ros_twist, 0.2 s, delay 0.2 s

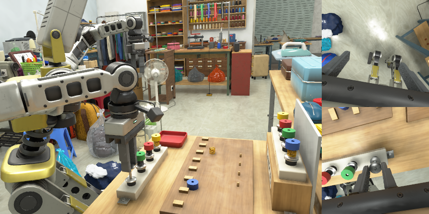R 165 -450 79, 0 0 -100, -65 -76 0, 26. L 404 199 212, 0 0 -100, 0 -100 0, 110. Base. Camera 32 -1014 377, 35 89 -27, 92 -38 -6

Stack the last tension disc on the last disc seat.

right_twist: {linear: {x: 0.000, y: 0.000, z: -0.019}, angular: {x: 0.00, y: 0.00, z: 0.00}}
right_gripper: {position: 0.000}
left_twist: {linear: {x: 0.000, y: 0.000, z: 0.000}, angular: {x: 0.00, y: 0.00, z: 0.00}}
left_gripper: {position: 0.110}
cmd_vel: {linear: {x: 0.000, y: 0.000}, angular: {z: 0.00}}
